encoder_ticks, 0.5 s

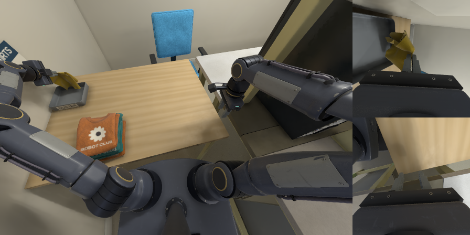R joints 1 -3 7 113 -20 73 -77, 336 -247 138, 0 0 -100, 100 1 0, 40. L joints 44 40 15 46 6 37 49, 653 630 156, 79 13 -60, 59 11 80, 3. Torso joints 387. Base. Head -5 58. Camera 41 -5 586, 53 -5 -85, -9 -100 0
2055,2019,2129,3339,1817,2874,1171,40,2551,2505,2221,2576,2112,2473,2609,3,387,0,0,2048,1992,2708

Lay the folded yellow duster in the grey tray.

2055,2019,2129,3339,1817,2874,1171,40,2596,2535,2287,2621,2156,2367,2527,0,387,0,0,2048,1992,2708
